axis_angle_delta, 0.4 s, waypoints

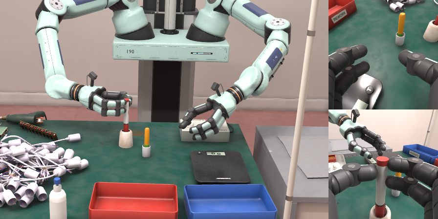R 772 -178 147, 45 89 -7, 89 -45 -1, 11, tips 0 -19 159, 15 15 159, -15 14 160. L 842 34 99, 41 -78 -47, -89 -46 0, 48, tips 0 36 177, 15 -35 178, -15 -35 178. Camera 2502 -143 786, -93 5 -35, 4 100 4

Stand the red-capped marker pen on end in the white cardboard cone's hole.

right position: 0.0 0.1 -2.7; rotation: -0.61 0.77 0.15 0.5; gripper: 0.0; thumb: 0.0 0.5 -0.3; index: 0.0 -0.3 -0.2; middle: 0.0 -0.5 -0.3
left position: 0.0 0.0 0.0; gripper: 4.8; thumb: 0.0 0.0 0.0; index: 0.0 0.0 0.0; middle: 0.0 -0.1 0.0
